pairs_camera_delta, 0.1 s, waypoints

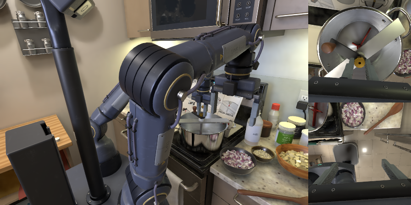R 241 39 516, 5 93 37, 65 25 -71, 110. L 258 59 897, 6 93 37, 66 25 -71, 26. Base. Camera 585, -5 -93 -37

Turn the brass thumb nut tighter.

R: position x=+0 y=+0 z=+0 rotation rx=+0.0 ry=+0.0 rz=-0.1 | L: position x=+1 y=+3 z=+1 rotation rx=+2.8 ry=+48.7 rz=+19.7 grip=-26 | base forward=+0 left=+0 turn_left=+0.0
